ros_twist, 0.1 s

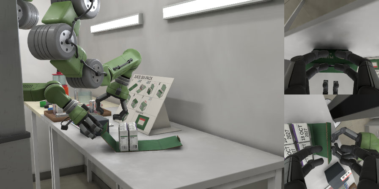R 319 -24 130, -31 26 -92, -71 58 40, 41, tips 18 -28 130, 18 28 130, -18 28 130, -18 -28 130. L 292 -2 58, 54 -44 -72, 63 77 0, 12, tips 18 14 131, 18 -14 130, -18 -15 131, -18 14 130. Base. Camera -484 -1061 387, 69 71 -13, 72 -70 -2

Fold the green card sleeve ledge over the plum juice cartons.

right_twist: {linear: {x: 0.177, y: -0.145, z: -0.003}, angular: {x: -0.09, y: -0.17, z: 0.01}}
right_gripper: {position: 0.040}
right_thumb: {thumb_x: 0.000, thumb_y: 0.000, thumb_z: 0.000}
right_index: {index_x: 0.000, index_y: 0.000, index_z: 0.000}
right_middle: {middle_x: 0.000, middle_y: 0.000, middle_z: 0.000}
right_ring: {ring_x: 0.000, ring_y: 0.000, ring_z: 0.000}
left_twist: {linear: {x: -0.027, y: 0.019, z: -0.001}, angular: {x: 0.07, y: 0.05, z: 0.00}}
left_gripper: {position: 0.013}
left_thumb: {thumb_x: 0.000, thumb_y: 0.000, thumb_z: 0.000}
left_index: {index_x: 0.000, index_y: 0.000, index_z: 0.000}
left_middle: {middle_x: 0.000, middle_y: 0.000, middle_z: 0.000}
left_ring: {ring_x: 0.000, ring_y: 0.000, ring_z: 0.000}
cmd_vel: {linear: {x: 0.000, y: 0.000}, angular: {z: 0.00}}
